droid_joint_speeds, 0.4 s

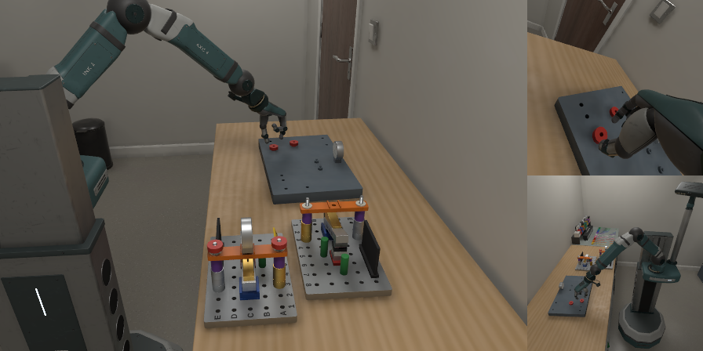R joints 62 39 93 9 0, 377 -569 77, 2 -3 -100, 47 -88 3, 23, tips 15 20 125, 15 73 126, 6 44 74. Torso joints 620. Base. Camera -880 -467 596, 88 -5 -46, -6 -100 -2

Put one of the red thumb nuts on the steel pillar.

[0.00, 0.03, 0.00, -0.02, -0.01, 0.76, 0.000, 0.000, 0.000, 0.000, 0.000, 0.000, 0.000, 0.000, 0.000, 0.000, 0.000, 0.000, 0.000]
